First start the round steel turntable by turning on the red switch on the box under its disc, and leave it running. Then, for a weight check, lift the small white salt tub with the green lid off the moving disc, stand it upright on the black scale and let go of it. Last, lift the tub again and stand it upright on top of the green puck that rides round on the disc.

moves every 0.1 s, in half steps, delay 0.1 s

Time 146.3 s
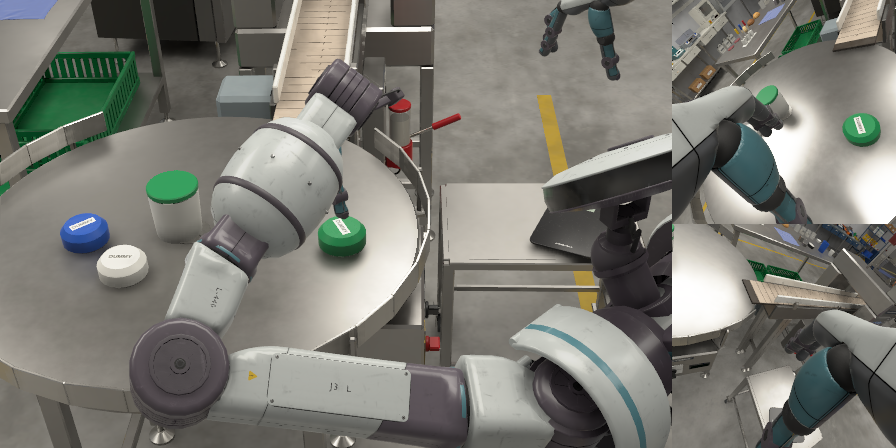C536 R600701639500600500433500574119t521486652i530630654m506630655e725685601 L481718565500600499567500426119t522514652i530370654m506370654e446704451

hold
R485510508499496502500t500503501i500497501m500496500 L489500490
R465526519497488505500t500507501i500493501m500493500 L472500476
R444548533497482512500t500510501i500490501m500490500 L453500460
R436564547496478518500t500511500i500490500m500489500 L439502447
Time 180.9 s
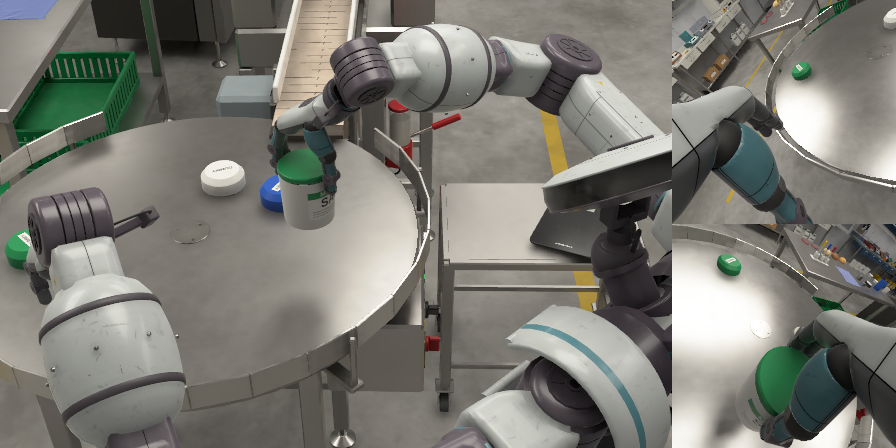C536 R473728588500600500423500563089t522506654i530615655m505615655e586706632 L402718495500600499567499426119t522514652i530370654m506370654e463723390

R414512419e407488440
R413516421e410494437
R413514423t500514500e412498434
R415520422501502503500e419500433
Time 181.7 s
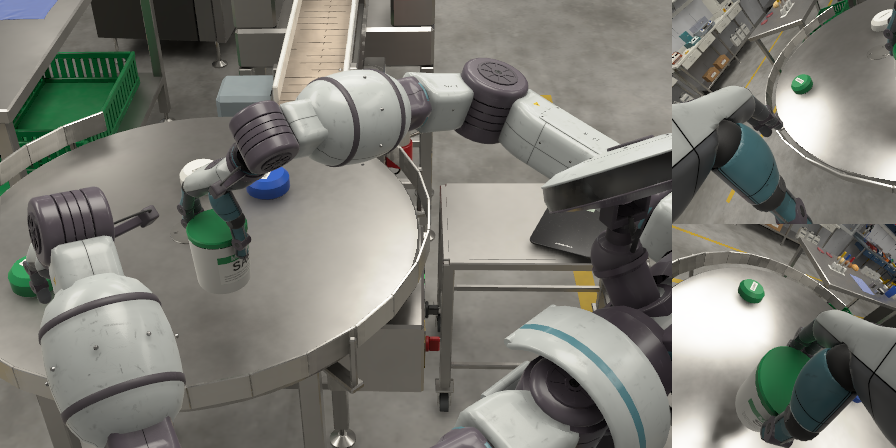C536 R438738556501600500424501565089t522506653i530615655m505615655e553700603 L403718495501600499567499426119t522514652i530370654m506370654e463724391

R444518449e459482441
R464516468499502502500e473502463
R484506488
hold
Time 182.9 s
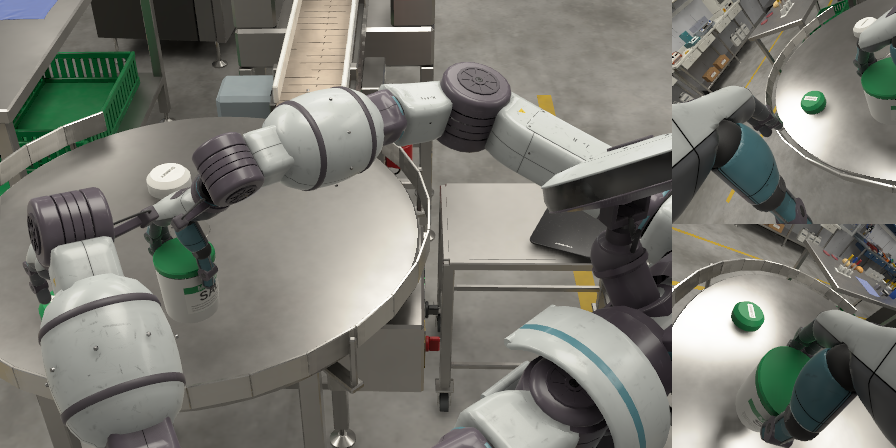C536 R429741549500600500424500565089t522506653i530615655m505615655e546698594 L403718495500600499567499426119t522514652i530370654m506370654e463724391

hold
hold
hold
hold
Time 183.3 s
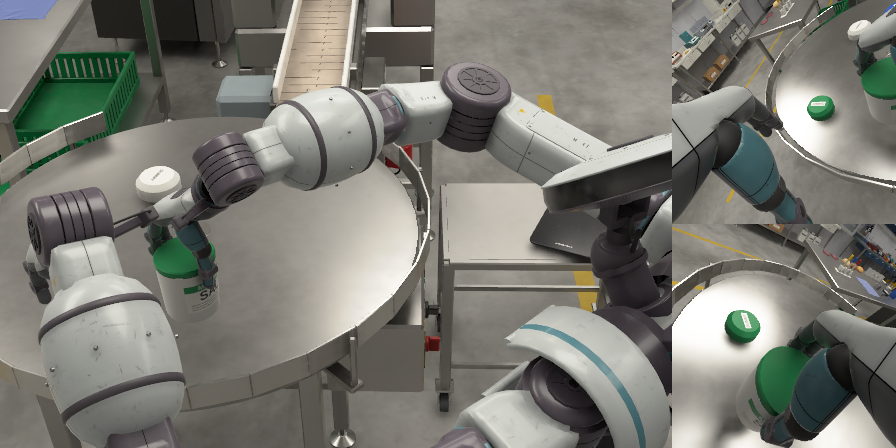C536 R429741549500600500424500565089t522506653i530615655m505615655e546698594 L403718495500600499567499426119t522514652i530370654m506370654e463724391

hold
hold
hold
hold
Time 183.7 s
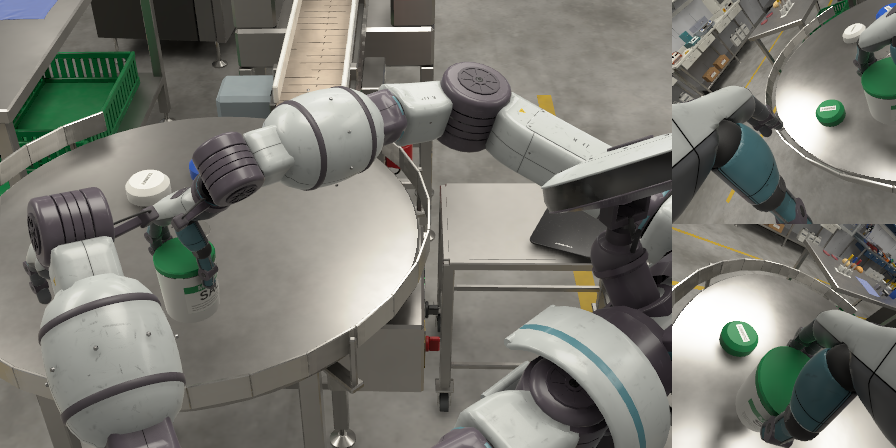C536 R429741549500600500424500565089t522506653i530615655m505615655e546698594 L403718495500600499567499426119t522514652i530370654m506370654e463724391

hold
hold
hold
hold
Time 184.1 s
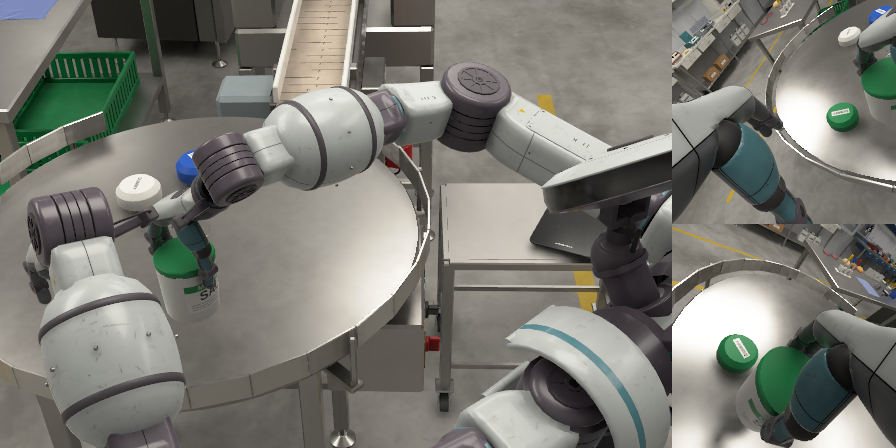C536 R429741549500600500424500565089t522506653i530615655m505615655e546698594 L403718495500600499567499426119t522514652i530370654m506370654e463724391

hold
hold
hold
hold
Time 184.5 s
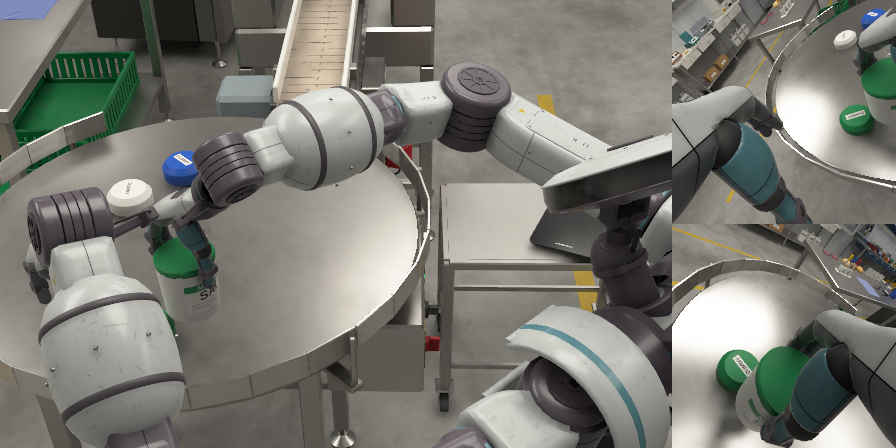C536 R429741549500600500424500565089t522506653i530615655m505615655e546698594 L403718495500600499567499426119t522514652i530370654m506370654e463724391

hold
hold
R501496498
hold
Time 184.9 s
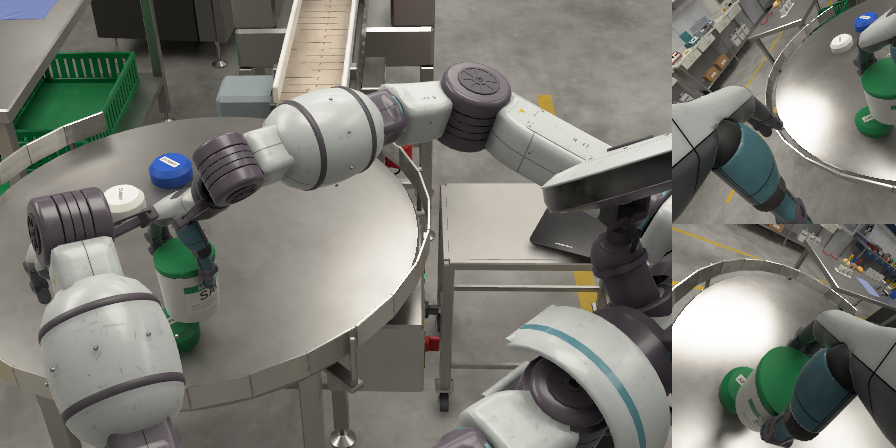C536 R429741549500600500424500565089t522506653i530615655m505615655e546698594 L403718495500600499567499426119t522514652i530370654m506370654e463724391

R504496500500498500500
R510498502500496500500
R522502506500490500500
R531510508500486500500
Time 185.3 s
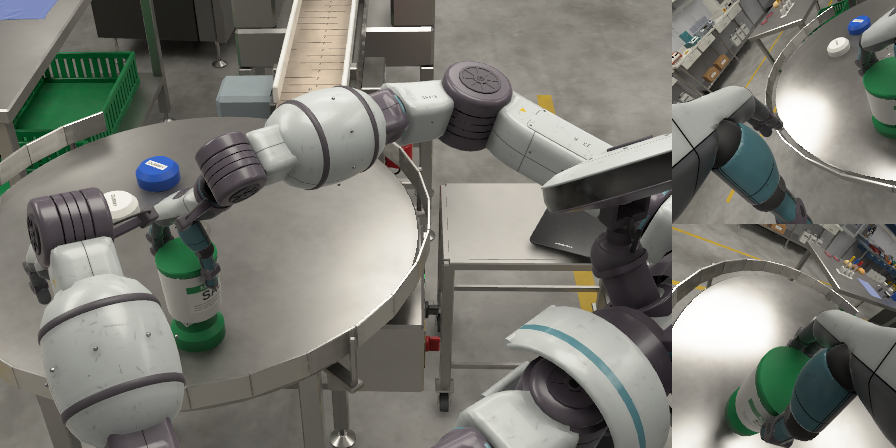C536 R431741549500600500422500563089t522506653i530615655m505615655e548699596 L403718495501600500567499426119t522514652i530370654m506370654e463724391

R543520512500484500500
R549526514500482500500t502515500
R550530517498480499500e544516556
R549526519498480499500
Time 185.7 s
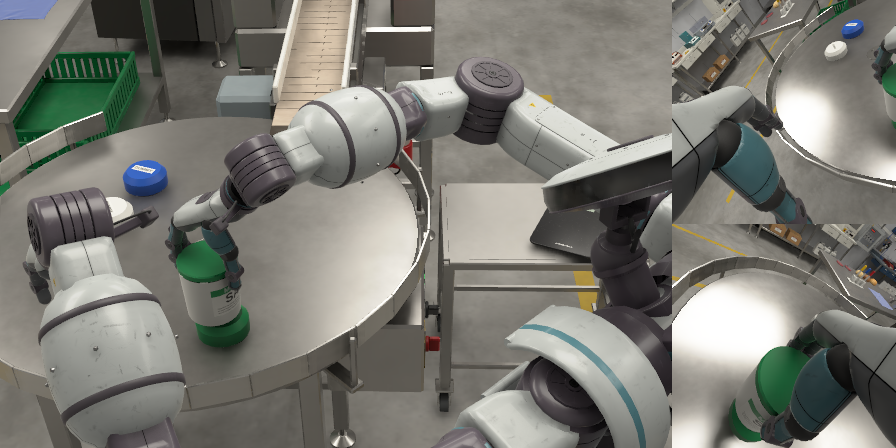C536 R440747551500600501415499552088t522506654i530615655m505615655e556702607 L403718495500600500567499426119t522514652i530370654m506370654e463724391

R550518520498480499500
R550510520498480499500t501510501i499493501m500498500
R549510523500482500500t500503500i500498500m500499500
R546510524501482498500t500499500i500501500m500501500
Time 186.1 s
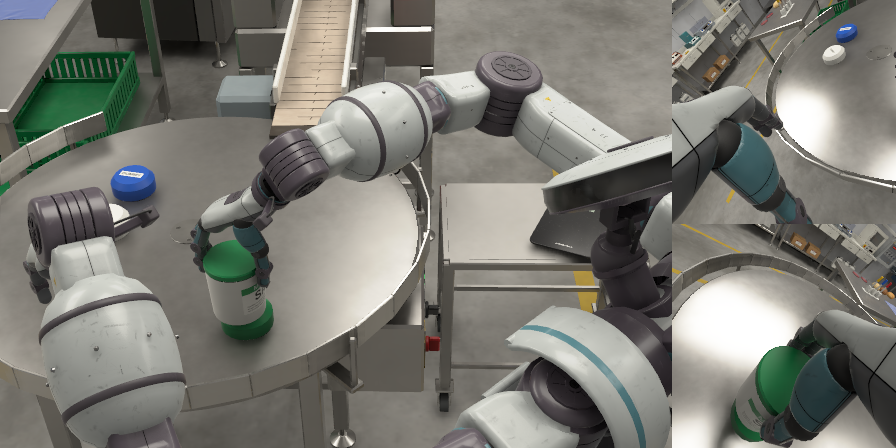C536 R451749556499600500408499540089t522505654i530615655m505615655e565705617 L403718495500600500567499426119t522514652i530370654m506370654e463725391

R545508526499480497500e547508540
R544506528499480497500t501499500m500502500
R544502530498480499500i500501500
R545504530498480499500t500497500i500503500m500504500
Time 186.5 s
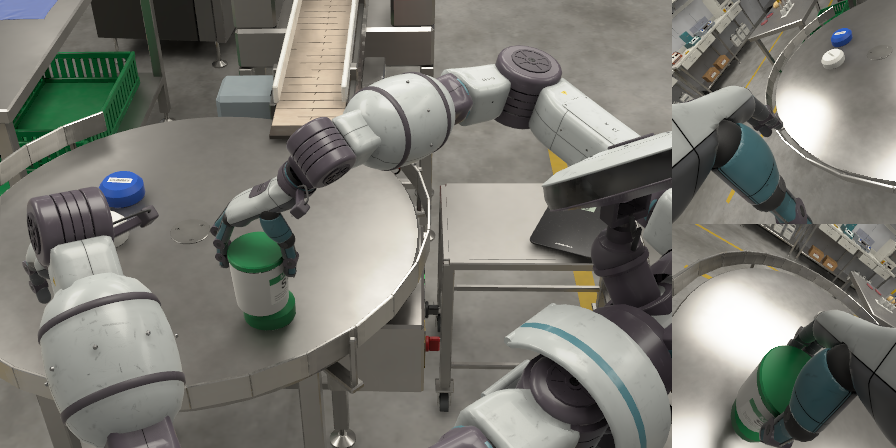C536 R460750561500600500404500527093t522503653i530617655m505617655e576708626 L403718495500600500567499426119t522514652i530370654m506370654e463724390

R542500533498480499500t500490500i500507500m500507500
R541498535501480498500t499487500i500511499m500510500
R538486536501482498500t500487499i500511498m500510500e551502529
R538468536498482499500t500492499i500505499e553496528
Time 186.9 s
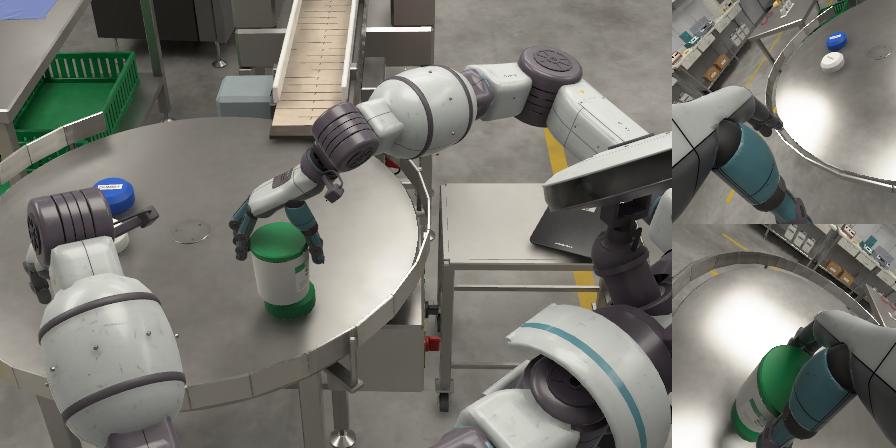C536 R468749568500600501401500513117t522490653i530629654m505627655e586711633 L403718495500600500567499426119t522514652i530370654m506370654e463724390

R537444538498480499500t500496499e551488524
R537428540499480497500m501501500e545484517
R534410540500480500500e543472512 Le502496496
R537410540498482499500e541474511
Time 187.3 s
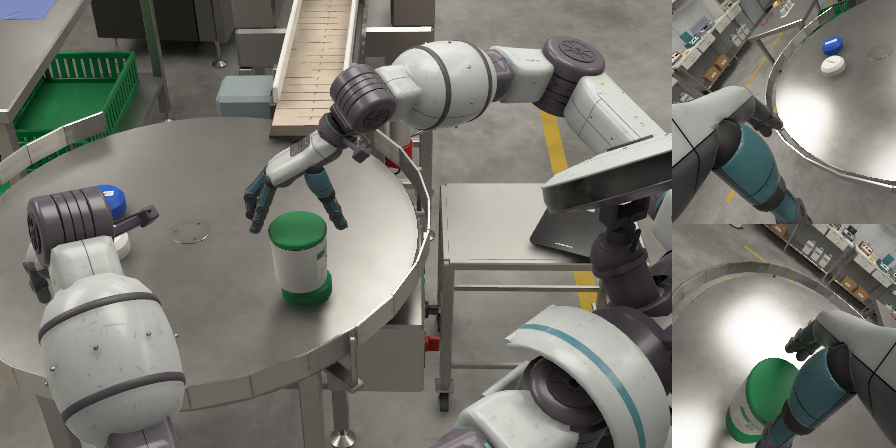C536 R476735576499600500400499499119t522486652i530630653m506630655e596707637 L403718495500600500567499425119t522514652i530370654m506370654e463724391

R547410536e544470510
R560418528e550470511
R577432515501500498500e558472512
R588452502501500498500e566478514
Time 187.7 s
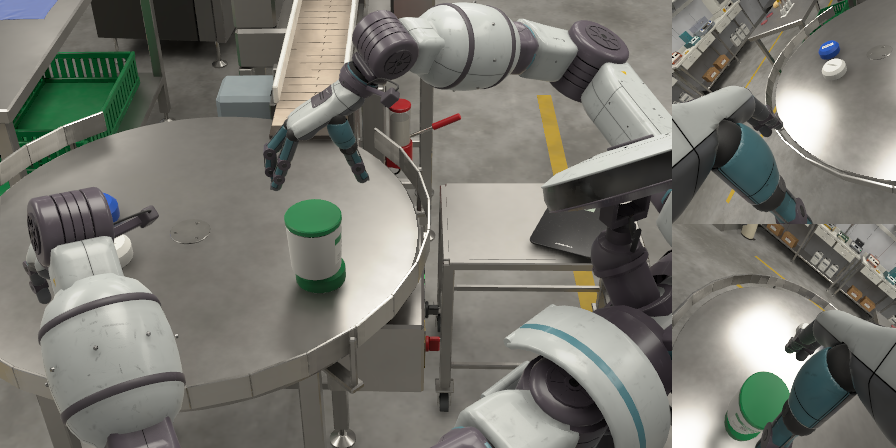C536 R490718582500600500400500494119t522486652i530630653m506630655e607702639 L403718495501600500567499426119t522514652i530370654m506370654e463724390

R577470492
R556488489
R528498493
hold
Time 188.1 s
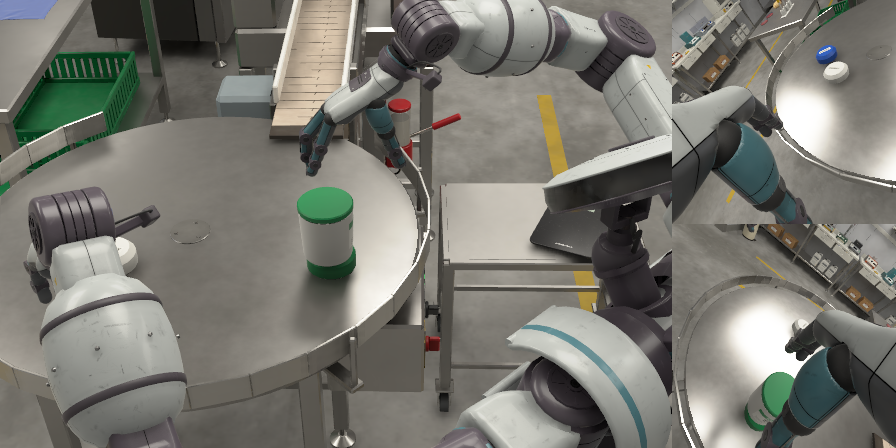C536 R500715580499600500400499494119t522486652i530630653m506630655e616700641 L403718495500600500567499426119t522514652i530370654m506370654e463725391

hold
hold
hold
hold
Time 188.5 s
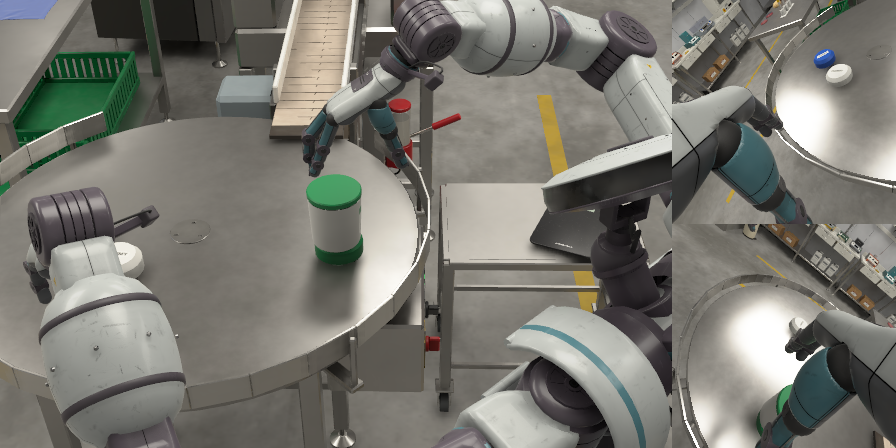C536 R500715580500600500400500494119t522486652i530630653m506630655e616700641 L403718495500600499567499425119t522514652i530370654m506370654e463724391

hold
hold
hold
hold
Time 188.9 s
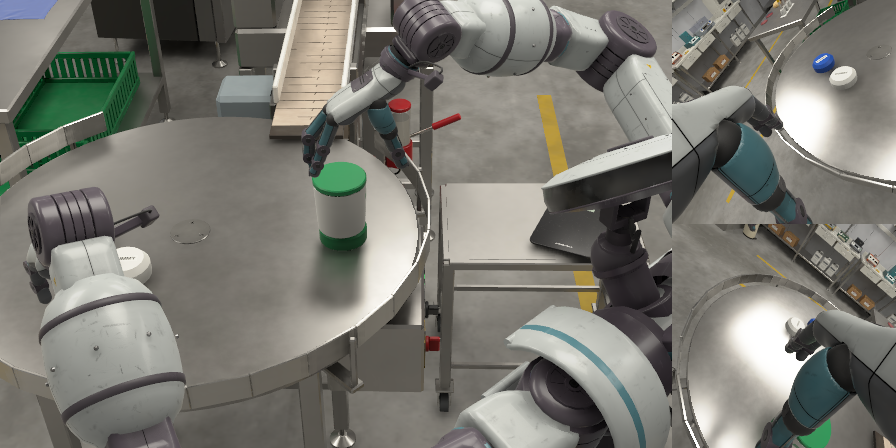C536 R500715580500600500400500494119t522486652i530630653m506630655e616700641 L403718495500600499567499425119t522514652i530370654m506370654e463724391

hold
hold
hold
hold
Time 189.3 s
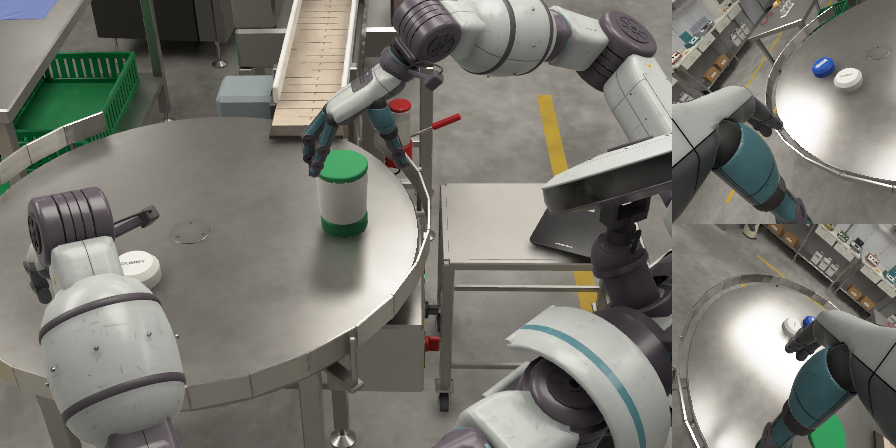C536 R500715580500600500400500494119t522486652i530630653m506630655e616700641 L403718495500600499567499425119t522514652i530370654m506370654e463724391

hold
hold
hold
hold
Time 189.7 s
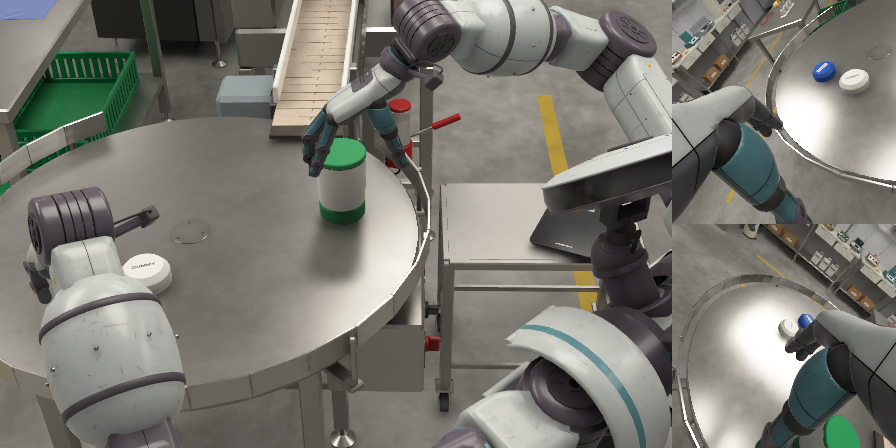C536 R500715580500600500400500494119t522486652i530630653m506630655e616700641 L403718495500600499567499425119t522514652i530370654m506370654e463724391

hold
hold
hold
hold
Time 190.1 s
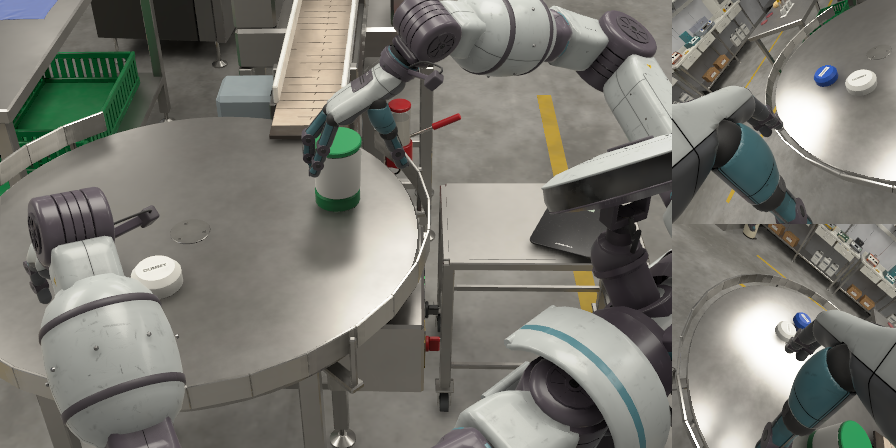C536 R500715580500600500400500494119t522486652i530630653m506630655e616700641 L403718495500600499567499425119t522514652i530370654m506370654e463724391

hold
hold
hold
hold
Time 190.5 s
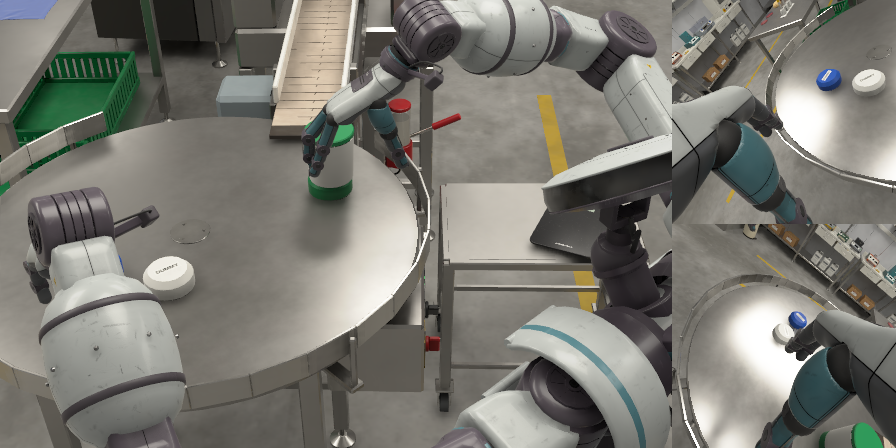C536 R500715580500600500400500494119t522486652i530630653m506630655e616700641 L403718495500600499567499425119t522514652i530370654m506370654e463724391

hold
hold
hold
hold
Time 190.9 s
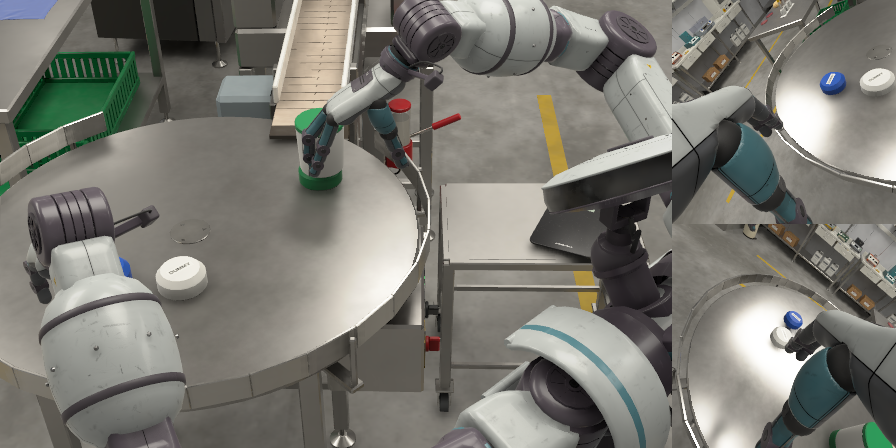C536 R500715580500600500400500494119t522486652i530630653m506630655e616700641 L403718495500600499567499425119t522514652i530370654m506370654e463724391

hold
hold
hold
hold
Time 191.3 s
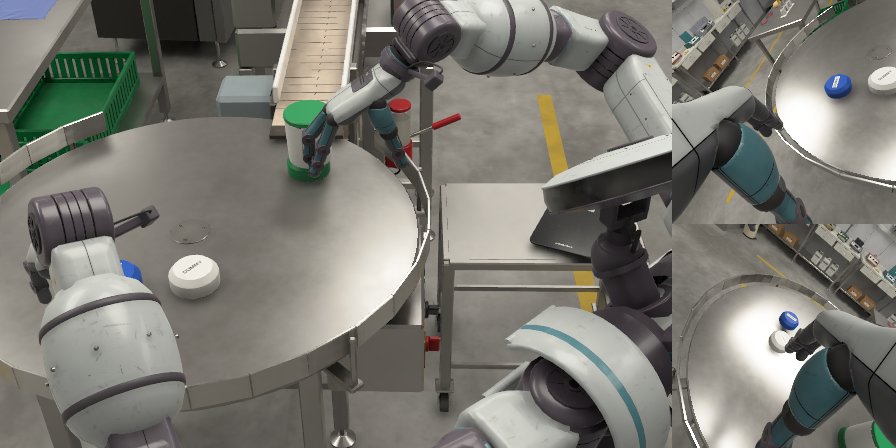C536 R500715580500600500400500494119t522486652i530630653m506630655e616700641 L403718495500600499567499425119t522514652i530370654m506370654e463724391

hold
hold
hold
hold
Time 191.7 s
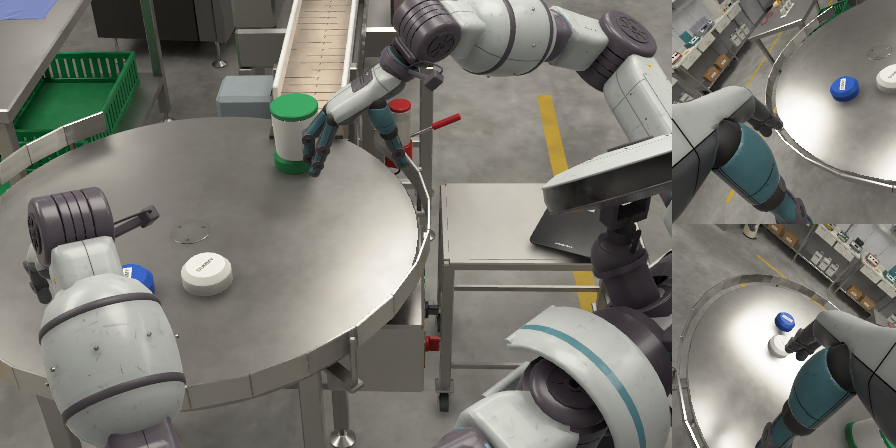C536 R500715580500600500400500494119t522486652i530630653m506630655e616700641 L403718495500600499567499425119t522514652i530370654m506370654e463724391

hold
hold
hold
hold
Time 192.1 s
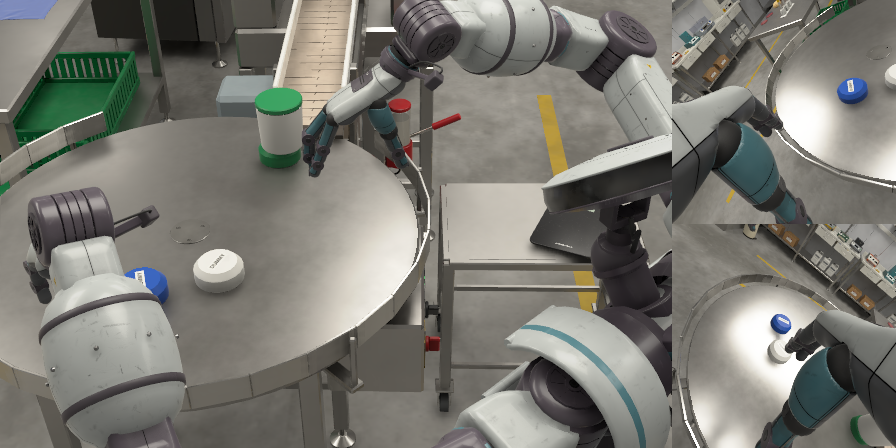C536 R500715580500600500400500494119t522486652i530630653m506630655e616700641 L403718495500600499567499425119t522514652i530370654m506370654e463724391

hold
hold
hold
hold
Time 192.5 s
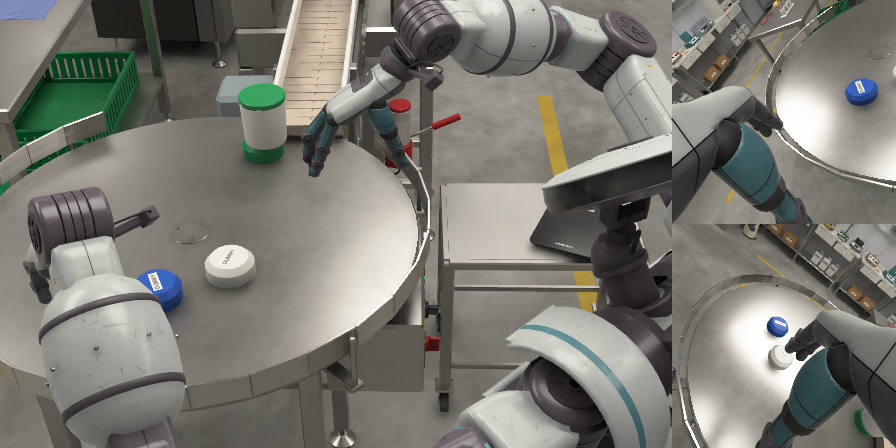C536 R500715580500600500400500494119t522486652i530630653m506630655e616700641 L403718495500600499567499425119t522514652i530370654m506370654e463724391

hold
hold
hold
hold
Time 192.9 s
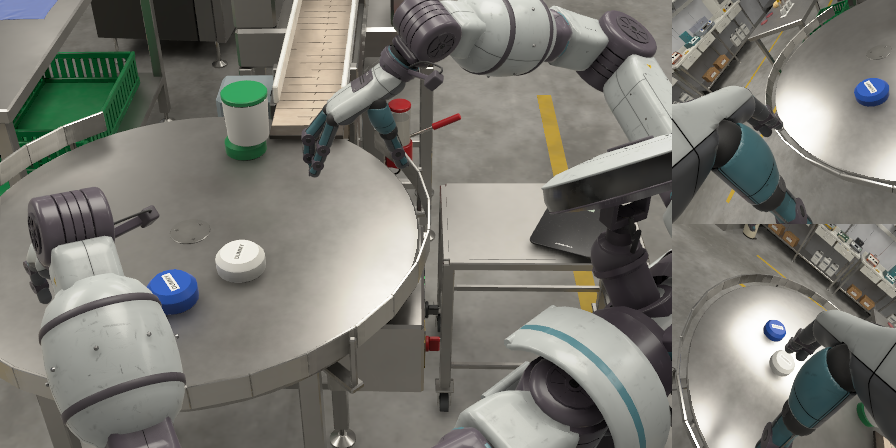C536 R500715580500600500400500494119t522486652i530630653m506630655e616700641 L403718495500600499567499425119t522514652i530370654m506370654e463724391

hold
hold
hold
hold
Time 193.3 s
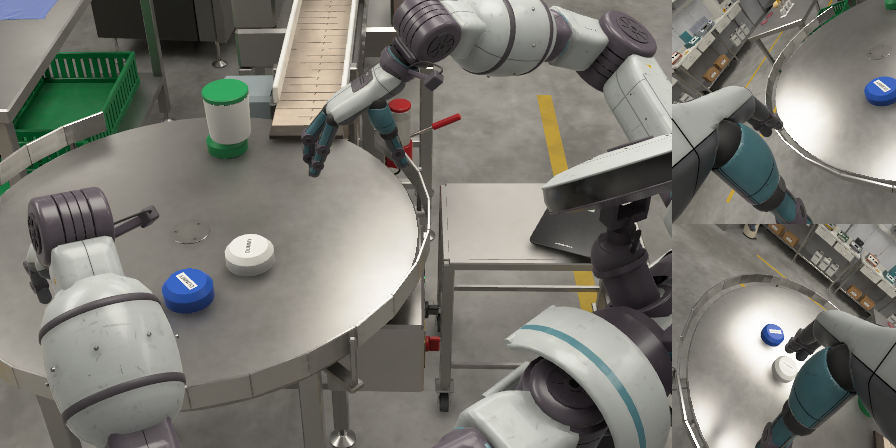C536 R500715580500600500400500494119t522486652i530630653m506630655e616700641 L403718495500600499567499425119t522514652i530370654m506370654e463724391

hold
hold
hold
hold
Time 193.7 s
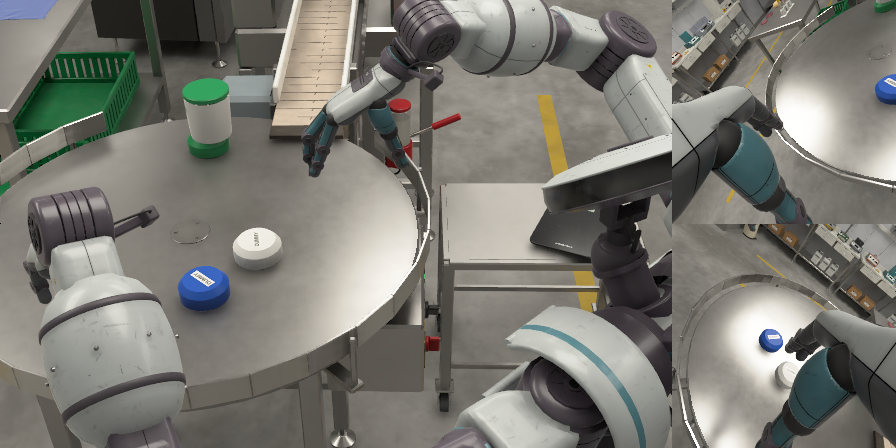C536 R500715580500600500400500494119t522486652i530630653m506630655e616700641 L403718495500600499567499425119t522514652i530370654m506370654e463724391

hold
hold
hold
hold
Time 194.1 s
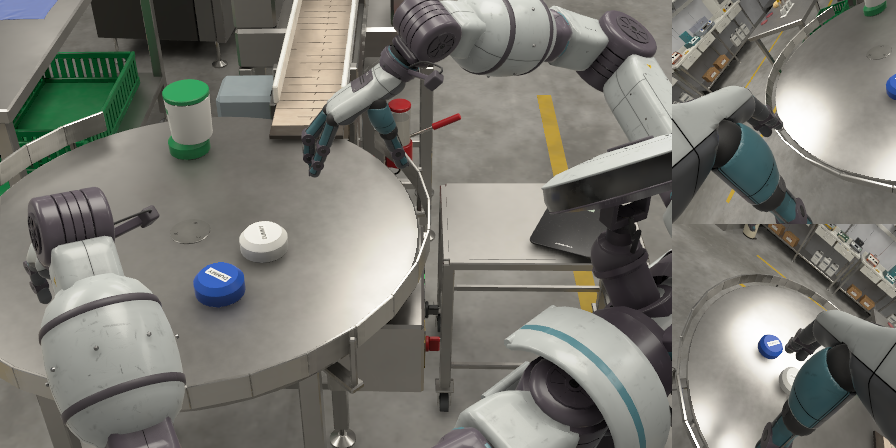C536 R500715580500600500400500494119t522486652i530630653m506630655e616700641 L403718495500600499567499425119t522514652i530370654m506370654e463724391

hold
hold
hold
hold
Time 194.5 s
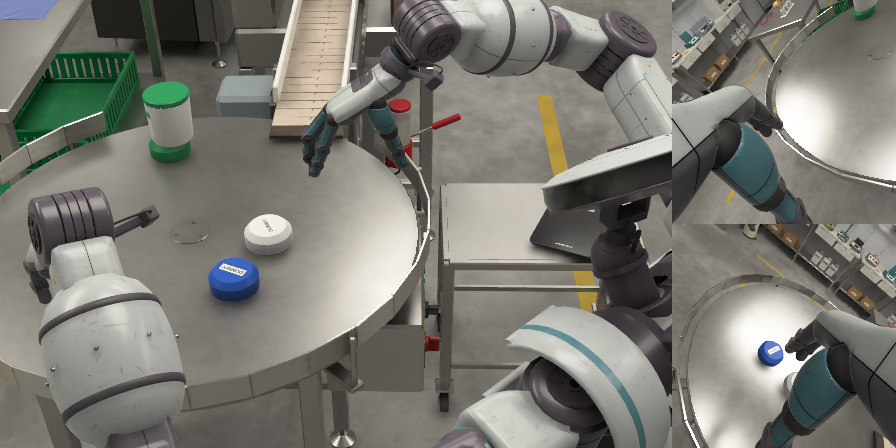C536 R500715580500600500400500494119t522486652i530630653m506630655e616700641 L403718495500600499567499425119t522514652i530370654m506370654e463724391

hold
hold
hold
hold
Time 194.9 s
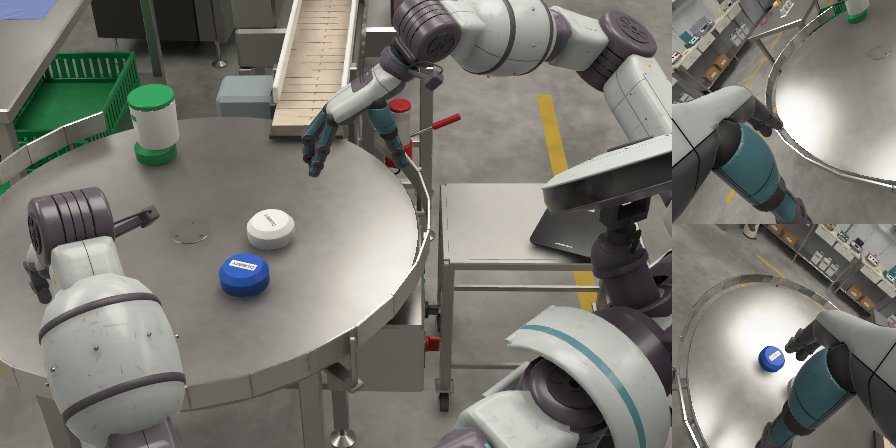C536 R500715580500600500400500494119t522486652i530630653m506630655e616700641 L403718495500600499567499425119t522514652i530370654m506370654e463724391

done
